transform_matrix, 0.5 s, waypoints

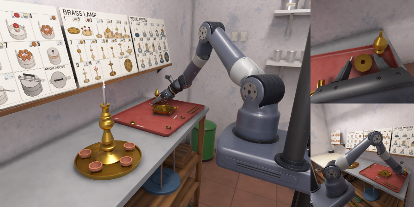R 662 -278 28, 79 8 -61, 11 -99 1, 68. Base. Camera 1 829 427, 49 -81 -31, -85 -52 0
matrix: 0.605 0.107 0.789 0.662 0.070 -0.994 0.081 -0.278 0.793 0.006 -0.609 0.028; gripper: 0.068
base: 0.000 0.000 0.000

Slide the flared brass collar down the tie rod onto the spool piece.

matrix: 0.605 0.109 0.788 0.662 0.069 -0.994 0.084 -0.279 0.793 0.004 -0.609 0.027; gripper: 0.030
